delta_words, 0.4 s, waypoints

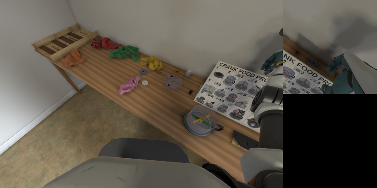R 639 387 411, -13 97 -21, 54 25 80, 35, tips 15 22 124, 23 72 125, 6 72 125, -10 40 66, -21 39 60. Base. Head 4 56. Camera 687, 0 83 56, 100 0 0

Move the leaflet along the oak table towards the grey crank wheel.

R left 2 down 14 near 2 close 9t500505500i500495500m500495500r500500500l501500500 B501500500
